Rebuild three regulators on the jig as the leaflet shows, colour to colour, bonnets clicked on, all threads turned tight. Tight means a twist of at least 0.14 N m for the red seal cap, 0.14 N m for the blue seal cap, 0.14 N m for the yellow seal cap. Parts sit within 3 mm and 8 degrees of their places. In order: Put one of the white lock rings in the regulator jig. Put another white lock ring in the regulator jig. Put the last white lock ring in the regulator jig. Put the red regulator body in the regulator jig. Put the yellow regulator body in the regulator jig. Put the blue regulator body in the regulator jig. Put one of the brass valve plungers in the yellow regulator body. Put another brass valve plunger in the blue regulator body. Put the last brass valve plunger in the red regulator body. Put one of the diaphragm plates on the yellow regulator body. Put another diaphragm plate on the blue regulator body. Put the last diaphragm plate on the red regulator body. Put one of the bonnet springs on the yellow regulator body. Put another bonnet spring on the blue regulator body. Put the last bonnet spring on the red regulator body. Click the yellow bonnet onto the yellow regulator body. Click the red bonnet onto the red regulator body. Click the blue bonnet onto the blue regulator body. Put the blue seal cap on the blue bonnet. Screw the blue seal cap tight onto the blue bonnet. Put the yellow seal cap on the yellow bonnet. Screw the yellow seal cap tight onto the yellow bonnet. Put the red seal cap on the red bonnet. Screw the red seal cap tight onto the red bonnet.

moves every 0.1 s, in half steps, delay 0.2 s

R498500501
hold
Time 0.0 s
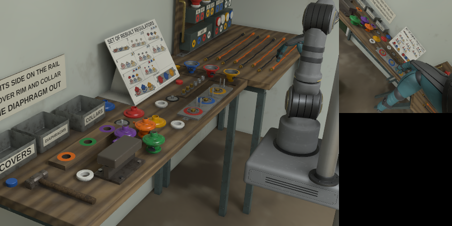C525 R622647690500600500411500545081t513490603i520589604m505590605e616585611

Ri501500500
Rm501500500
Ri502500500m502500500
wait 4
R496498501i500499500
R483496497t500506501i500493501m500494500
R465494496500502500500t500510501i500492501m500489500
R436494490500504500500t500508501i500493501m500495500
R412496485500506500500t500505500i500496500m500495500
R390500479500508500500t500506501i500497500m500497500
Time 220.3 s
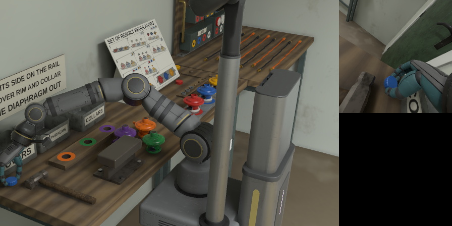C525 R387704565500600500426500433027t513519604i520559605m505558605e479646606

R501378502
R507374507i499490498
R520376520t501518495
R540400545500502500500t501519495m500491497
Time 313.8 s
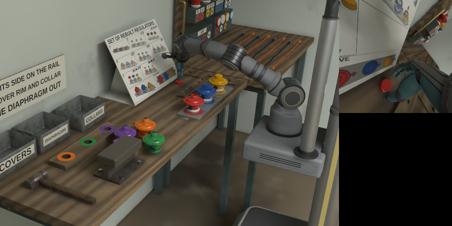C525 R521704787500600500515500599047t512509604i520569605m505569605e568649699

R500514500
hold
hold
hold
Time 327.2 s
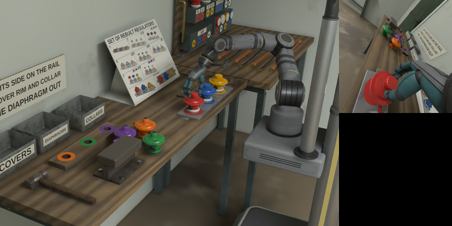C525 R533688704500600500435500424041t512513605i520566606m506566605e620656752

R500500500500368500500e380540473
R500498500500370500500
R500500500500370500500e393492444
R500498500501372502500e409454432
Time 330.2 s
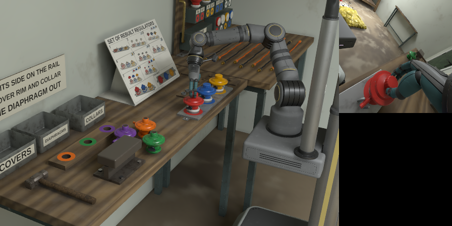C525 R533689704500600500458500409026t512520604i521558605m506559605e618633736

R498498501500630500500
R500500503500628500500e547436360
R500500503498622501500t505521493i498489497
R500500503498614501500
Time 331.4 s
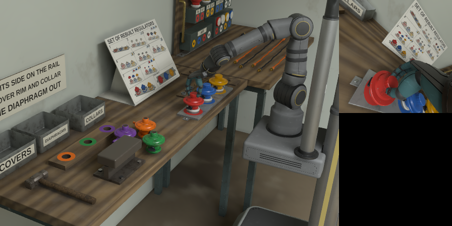C525 R533689704500600500445500584026t512520604i520558605m506558605e622614694

R498496501503634500500
R497496500504636502500
R497498500501632502500e391572416
R499498498498630501500
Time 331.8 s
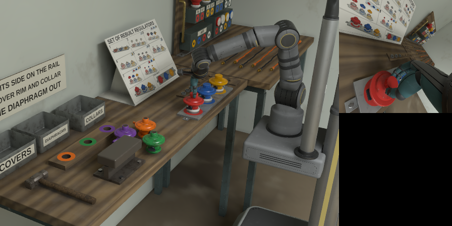C525 R533689705500600501523499597026t512519604i520558605m506558605e605620672

R499500498497626500500e400566491
R499500498497612500500
R497498500498590501500
R497498500498554501500
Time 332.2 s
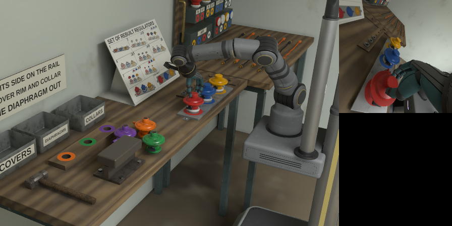C525 R533689704501600501584499555026t512519604i520558605m506558605e587632667

hold
hold
hold
Rt503514497i499493499m499494498
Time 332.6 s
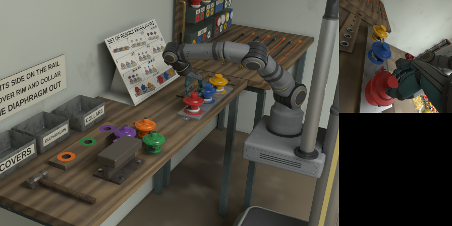C525 R533689704501600501594499533026t512519604i521558605m505558605e582636668

R497496500t501503500i500498500m500498500
Rt500499500i500501500m500501500
R500496500498494501500t500499500i500501500m501501500
R499496498498470501500t500498500i500502500m500502500
R500496500498440501500t500498500i500502500m500502500e541470488
R499496498498406501500t501495500i500505500m500506500
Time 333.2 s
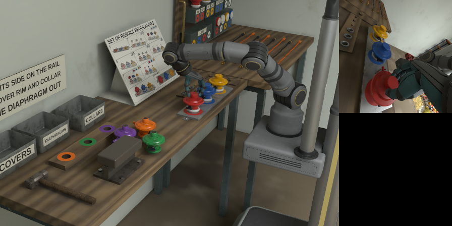C525 R533689705501600501593499537031t512517604i521560605m506560605e583635668

R500496500498386501500t501496500m500506500e588438499
R500496500500374500500m500504500
R501498502500370500500i499502500m500501500e608428548
R501498502500370500500m500499500
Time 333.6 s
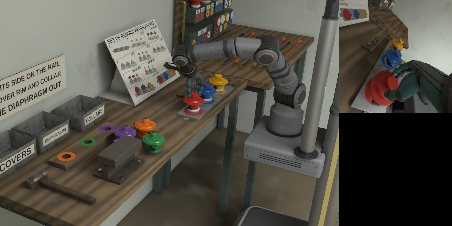C525 R533689704500600500544500590040t512513604i521565605m505567605e597626667

R500500503500370500500
R500500503500370500500
R498502501500370500500e587484679
R498502501500370500500
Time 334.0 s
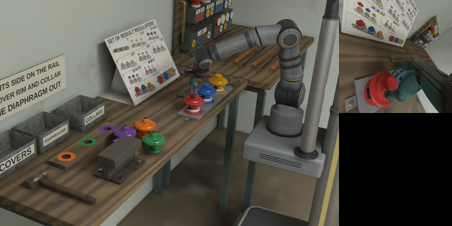C525 R533689704500600500475500597040t513513604i520566605m505566605e615615685

R498498501498370501500
R500498503498370501500e565550655
R500498503498370501500
R500498503500372500500
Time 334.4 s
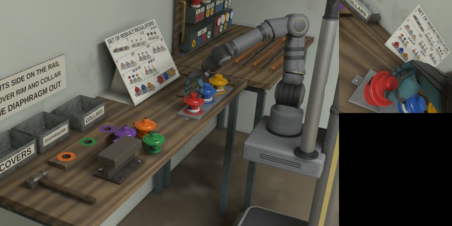C525 R533689704500600500409500541040t513513604i520566605m505566605e628619716

R500500503500372500500
R500500503500370500500
R500502503500368500500
R498502501500368500500e419644580
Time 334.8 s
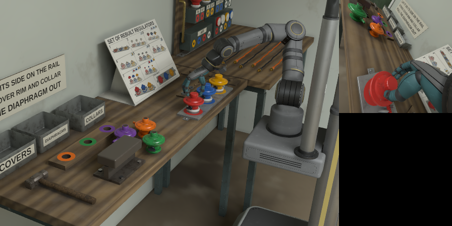C525 R533689704500600500404500474040t513513604i520566605m505566605e630638742

R498502501500368500500
R498502501500368500500
R500500500500368500500
R500500500500370500500e378542474
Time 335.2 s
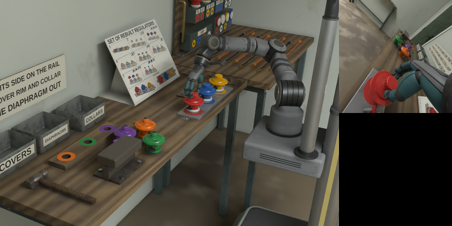C525 R533689704500600500452500412040t513513604i520566605m505566605e615661753

R500498500500370500500
R498498501500370500500e390492443
R500498500502372499500e408452430
R500496500503384500500e433434430
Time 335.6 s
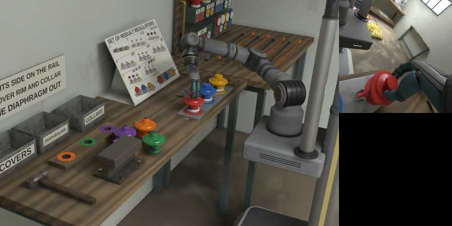C525 R533689704500600499530499405040t513513604i520566605m505566605e594666747

R500496500501404502500e457422433
R500496503501440502500e478440452
hold
hold
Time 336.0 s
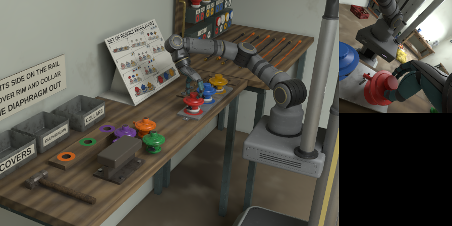C525 R532689704501600499579499439040t513513604i520566605m505566605e585654735

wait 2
Rt500505501i500495500m500495500
hold
Rt500505500i500495500m500495500
Rt500505500i500495500m500495500
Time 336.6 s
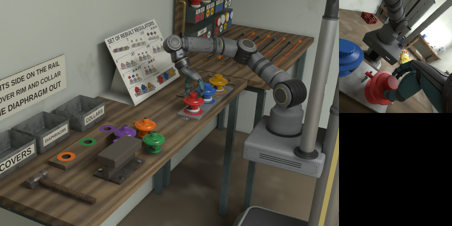C525 R532689704500600500581500441036t513515605i520563605m505563605e585653734

Rt500505500i500499500m500499500
Rt500500499i500499500m500499500
Rt501508498i500495499m500495498
Rt501515496i499490498m500491497
Rt502521494i499488497m499488496
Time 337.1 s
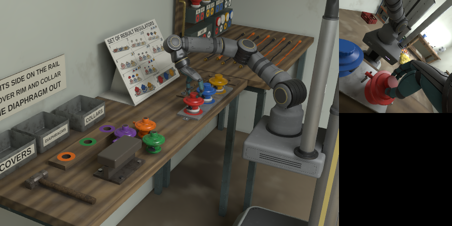C525 R533689704500600500581500441027t513520604i520559605m505559605e585653734

hold
R500498500500514500500t502521494i498488497e511486502
R500500500500542500500e531472509
R501500502500576500500
R501500502498606501500
R501500502498622501500
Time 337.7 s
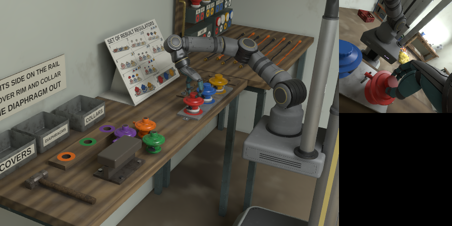C525 R532689704500600500572500430026t513520604i520559605m504558605e589649736

R500500500498630501500
R500500500500630500500
R500500500500632500500e619434484
R500500500498630501500
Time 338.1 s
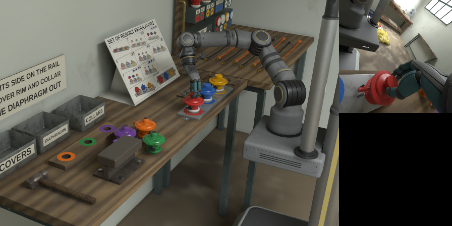C525 R533689704500600500497500400026t513520604i520559605m504558605e608640740

R498498501498630501500
R498498501498630501500
R498498501500630500500
R498500501501628502500e548428350
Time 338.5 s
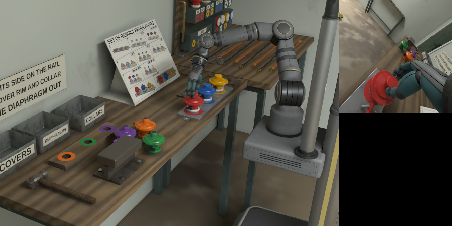C525 R533689704500600500433500425026t512520604i520559605m504558605e626626729

R498500501500622500500
R498502501498614501500
R500502500498604501500
R500502500498594501500
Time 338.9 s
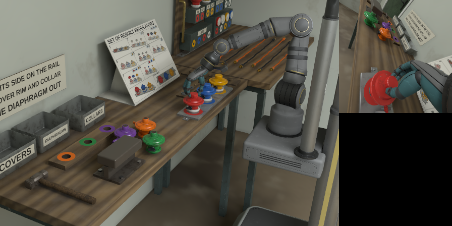C525 R533689704501600501400501501026t512520604i520559605m504558605e632616704

R498500501500594500500
R498500501500606500500
R497500502501620502500
R497500502501630502500
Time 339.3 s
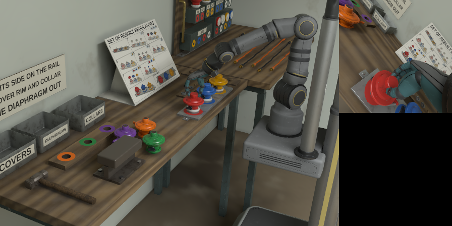C525 R533689704501600500413501550026t512520604i520559605m504558605e629614698

R498500504503632500500e406510407
R500500503502634499500e402526371
R498496501503634500500
R498496501501636502500
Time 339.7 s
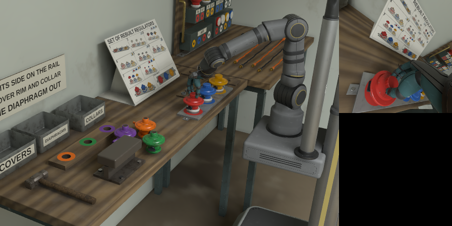C525 R533690704501600499471501596026t512519604i520558605m504558605e613615685

R498498501501632502500
R500498500500630500500e394572458
R499498498500626500500
R499498498498612501500
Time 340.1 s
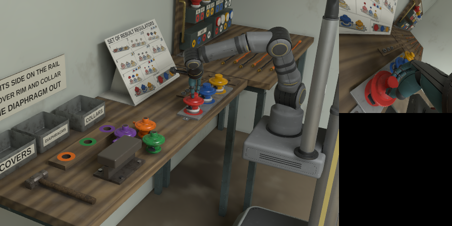C525 R533690705500600501551499586026t512519604i520558605m504558605e595627666

R497498500498590501500e438542517
R497498500497554500500
hold
hold
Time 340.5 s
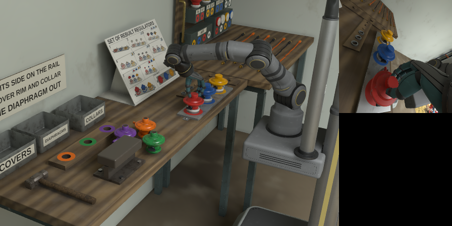C525 R533690705500600501592499538026t511520604i520558605m504558605e583635669

hold
R499496498t503515496i499493498m501494498
Rt501503500i500498500m500498500
Rt500499500i500501500m500501500
R500496500500494503500t500499500i500501500
R499496498498470501500t500498500i500502500m500502500
R499494498498440501500t500498500i500502500m500502500
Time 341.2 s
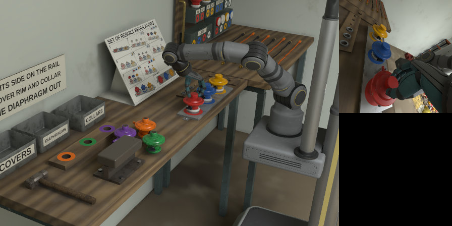C525 R533690705501600500594499533029t511518604i520559605m504560605e582635669

R500496500498406501500t501494500i500505500m500506500e566454485
R500496500500384500500t501496500i500505500m501506500
R501496502500372500500m501504500e604428519
R500496500500368500500t501499500m501501500
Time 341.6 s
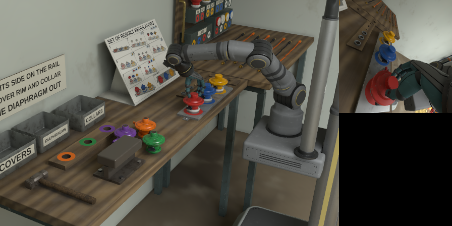C525 R533689704500600500575500566037t511514604i520563605m504564605e592629666

R500498503500368500500t501500500e612430584
R500500503500368500500m500499500
R500502503500370500500
R498502501500370500500e588482678
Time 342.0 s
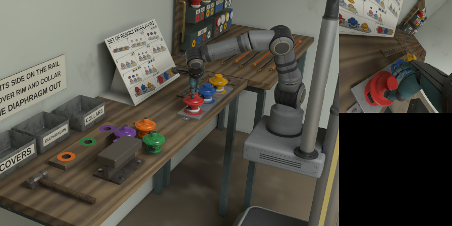C525 R533689704500600500504500600040t512513604i520566605m505566605e611617678

R498502501498370501500
R498498501498368501500e574532666
R500498503498370501500
R500498503500370500500
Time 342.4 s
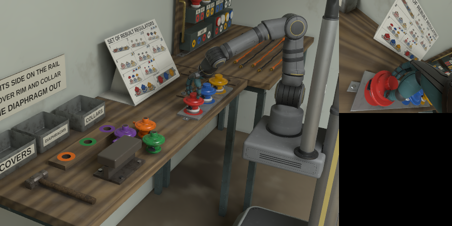C525 R533689704500600500431500572040t512513604i520566605m505566605e626616709

R500498503500370500500
R500500503500368500500
R500500503498368501500
R500502503500368500500
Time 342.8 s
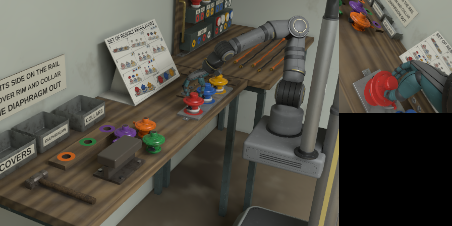C525 R533689704500600500400500501040t512513604i520566605m505566605e631633736

R498500501500368500500e416640575
R498502501500366500500
R500502500500366500500
R500500500500368500500
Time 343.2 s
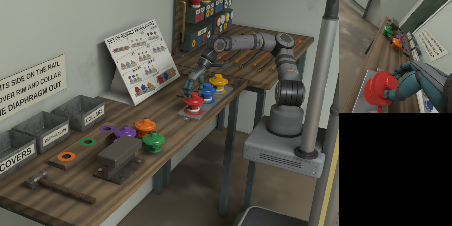C525 R533689704500600500430500429040t512513604i520566605m505566605e619658752

R500498500500368500500e377536470
R498498501500368500500
R498500501500368500500e394484441
R500498500503370500500e414444429
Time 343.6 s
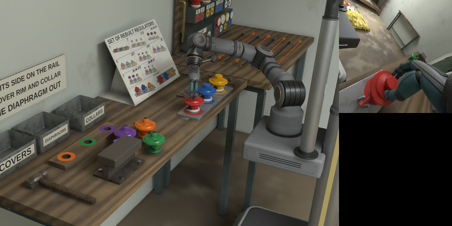C525 R533689704500600499514499401040t512513604i520566605m505566605e598666749

R500496500503378500500e434418422
R502496499503386500500e456386404
R500498500500396500500e475368383
R500496503501404502500e487372369
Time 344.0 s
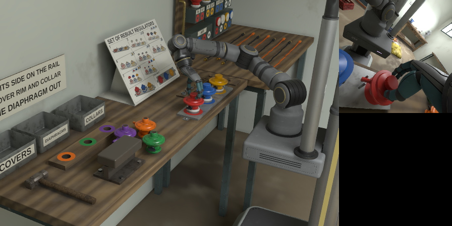C525 R533690704501600500573499432040t512513604i520566605m505566605e585654736

R501494504500428503500e495412393
R501494504500458503500
hold
R501500504
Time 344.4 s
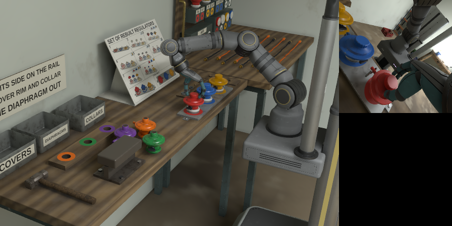C525 R533689704500600500598500479040t512513604i520566605m505566605e583637717

hold
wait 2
Rt500503500i500497500m500497500
Rt500505500i500495500m500495500
Ri500495500m500495500
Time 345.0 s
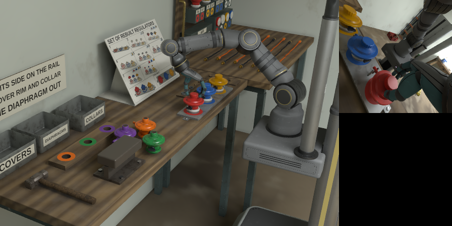C525 R533689704500600500598500482039t512513604i520565605m505565605e583637717

Rt500504500i500495500m500495500
Rt500504500i500495500m500495500
Rt500504500i499500500m500500499
Ri499498499m500498499
Rt501511498i499494499m500494498
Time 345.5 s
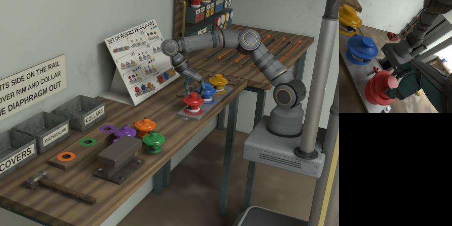C525 R533689704500600500598500482029t512518605i520560606m505560606e583637717

Rt502518495i499489498m500489497
Rt502520493i499488497m500489496
Rt502521493i499487496m500488496
Ri498487497e499490481
Ri498488497e500480466
Re501476457
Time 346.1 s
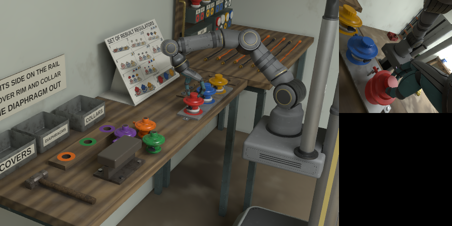C525 R533689704500600500598500482026t513520604i521559605m506559605e583636716

R498498501500500500500e500480458
Re498484460
Re498486460
R501500502500510500500
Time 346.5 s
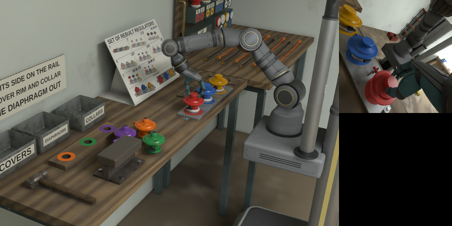C525 R533689704500600500598500482026t513520604i520559605m506559605e583633709

R501500502500538500500
R501502502500570500500
R500500503500600500500
R500500503500618500500
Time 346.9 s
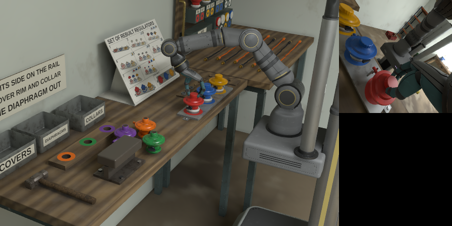C525 R533689704500600500593500464026t512520604i520559605m506559605e584631707

R500500503500628500500
R501500502500632500500
R501500502498632501500
R500500500498630501500
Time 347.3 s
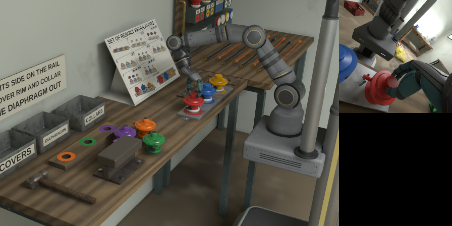C525 R533690704500600500553500415026t512520604i520559605m506559605e592626709

R498500501500630500500
R498500501500630500500
R500500500500630500500
R501502502501630502500
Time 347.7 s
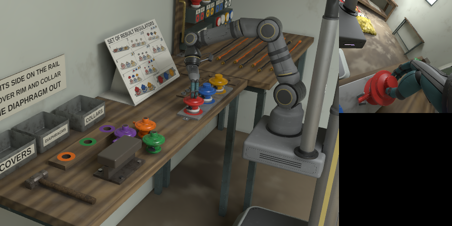C525 R533690704500600500476500403026t512520604i520558605m506558605e607618703

R501502502500630500500
R500502503500626500500
R498500501500618500500
R498500501500610500500
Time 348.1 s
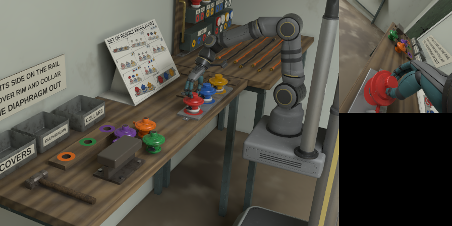C525 R533690704500600500413500450026t512520604i520558605m506558605e622614691

R498500501501604502500
R498500501501602502500
R497500500500604500500t504522494e495516425
R497500500498614501500
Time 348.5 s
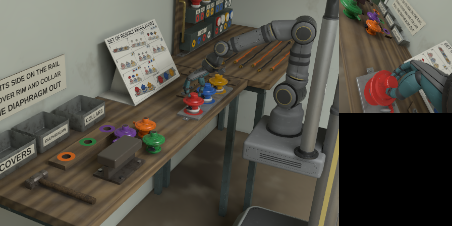C525 R533690704500600500401500515026t512520604i520558605m506558605e629615680

R498498501498624501500e453536393
R498500501501630502500
R498502501500632500500
R498502501500632500500
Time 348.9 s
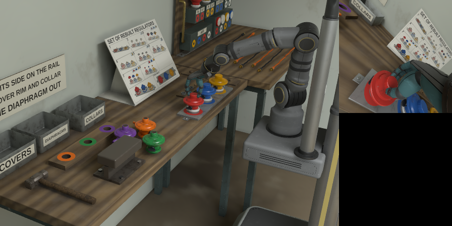C525 R533690704500600500434500575026t512519604i520558605m506558605e622620663

R498502501498632501500
R497502500498632501500
R498502501498626501500
R498502501498612501500
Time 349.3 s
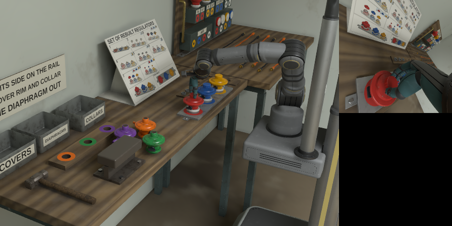C525 R533690704500600501508499600026t512519604i520558605m506558605e603633650

R500502500498588501500
R499502498498554501500t509522493
hold
hold
